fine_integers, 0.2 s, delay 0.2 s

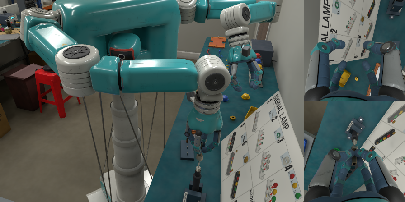R 518 -8 1033, 0 -1 -100, 86 51 -1, 5, tips 0 -9 123, 8 0 124, 0 10 123, -10 0 124. L 432 235 1106, 46 -6 -88, 10 -99 12, 50, tips 0 31 123, 32 0 124, 0 -32 123, -32 0 123. Base. Camera 871 -360 1489, -73 42 -54, 51 86 -1
51842,-819,103315,-15550,-27295,123,534,0,-897,12251,836,0,12399,0,977,12256,-965,0,12359,43230,23462,110603,29587,1936,7238,4959,0,3123,12274,3174,0,12352,0,-3176,12328,-3176,0,12344,0,0,0

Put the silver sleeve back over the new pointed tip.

52133,-703,103151,-15559,-27279,127,0,0,-498,12060,-175,-300,11876,0,457,12016,31,-300,11860,43226,23474,110599,29583,1938,7236,4936,0,3086,12316,3185,0,12346,0,-3186,12322,-3187,0,12339,-6,0,3
